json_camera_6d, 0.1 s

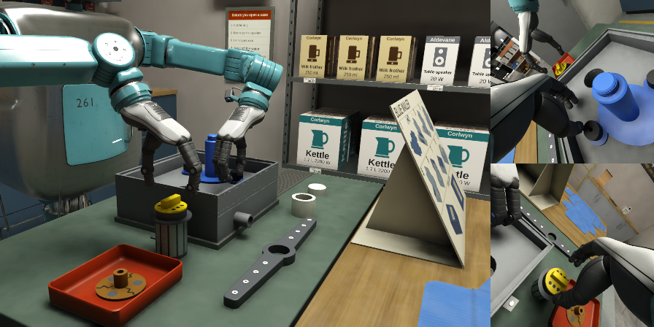R -127 33 691, -3 96 27, 89 15 -44, 68, tips 15 5 124, 23 88 126, 6 88 125. L -28 18 860, -2 96 27, 47 -22 86, 34, tips 10 -24 124, 23 -73 125, 6 -73 125. Base. Camera 348, 3 -96 -26
{"right": {"position": [-0.127, 0.033, 0.691], "rotation": [0.463, -0.223, 0.858, 0.886, 0.148, -0.439], "gripper": 0.068, "thumb": [0.015, 0.005, 0.124], "index": [0.023, 0.088, 0.126], "middle": [0.006, 0.088, 0.125]}, "left": {"position": [-0.028, 0.018, 0.860], "rotation": [-0.884, -0.144, 0.445, 0.467, -0.225, 0.855], "gripper": 0.034, "thumb": [0.010, -0.024, 0.124], "index": [0.023, -0.073, 0.125], "middle": [0.006, -0.073, 0.125]}, "base": [0.000, 0.000, 0.000]}

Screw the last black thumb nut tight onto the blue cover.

{"right": {"position": [-0.127, 0.033, 0.691], "rotation": [0.463, -0.223, 0.858, 0.886, 0.147, -0.440], "gripper": 0.068, "thumb": [0.015, 0.005, 0.124], "index": [0.023, 0.088, 0.126], "middle": [0.006, 0.088, 0.125]}, "left": {"position": [-0.042, 0.015, 0.865], "rotation": [-0.885, -0.147, 0.442, 0.465, -0.224, 0.857], "gripper": 0.032, "thumb": [0.017, -0.026, 0.124], "index": [0.023, -0.073, 0.125], "middle": [0.006, -0.073, 0.125]}, "base": [0.000, 0.000, 0.000]}
